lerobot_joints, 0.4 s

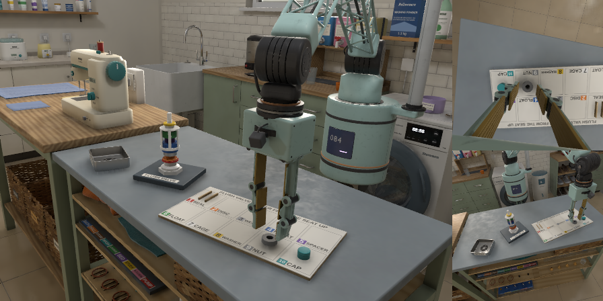R joints -21 60 63 0 57 18, 968 365 60, 0 0 -100, 5 -100 0, 51. Torso joints 147. Camera 1529 843 477, -63 -70 -33, -75 66 3
{"j1.pos": -21.3, "j2.pos": 59.8, "j3.pos": 62.7, "j4.pos": -0.2, "j5.pos": 57.4, "j6.pos": 18.4, "grip.pos": 29, "t1.pos": 147.1}

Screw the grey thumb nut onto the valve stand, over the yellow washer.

{"j1.pos": -21.4, "j2.pos": 61.1, "j3.pos": 63.0, "j4.pos": -0.1, "j5.pos": 55.8, "j6.pos": 18.4, "grip.pos": 29, "t1.pos": 147.1}
